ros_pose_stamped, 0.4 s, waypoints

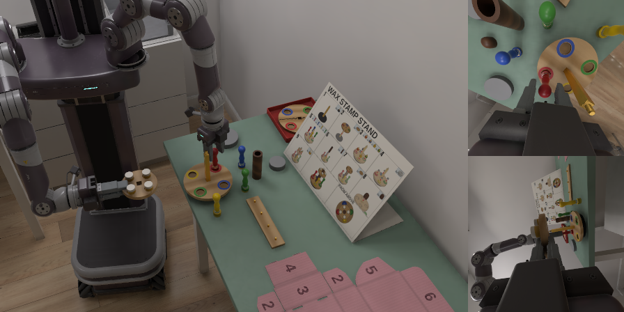R 449 164 168, -13 99 0, -1 0 -100, 11. L 277 437 108, -1 1 -100, 64 -77 -1, 40. Base. Camera 1444 370 1279, -70 8 -71, 11 99 0
right_pose: {position: {x: 0.4492, y: 0.1640, z: 0.1679}, orientation: {x: -0.706, y: -0.044, z: 0.048, w: 0.705}}
right_gripper: {position: 0.0109}
left_pose: {position: {x: 0.2772, y: 0.4369, z: 0.1076}, orientation: {x: -0.941, y: -0.338, z: 0.002, w: 0.005}}
left_gripper: {position: 0.0396}
base: {forward: 0.0000, left: 0.0000, turn_left: 0.000}

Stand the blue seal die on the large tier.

right_pose: {position: {x: 0.4492, y: 0.1640, z: 0.1681}, orientation: {x: -0.706, y: -0.044, z: 0.048, w: 0.706}}
right_gripper: {position: 0.0000}
left_pose: {position: {x: 0.2771, y: 0.4372, z: 0.1216}, orientation: {x: -0.941, y: -0.338, z: 0.001, w: 0.006}}
base: {forward: 0.0001, left: 0.0000, turn_left: 0.000}
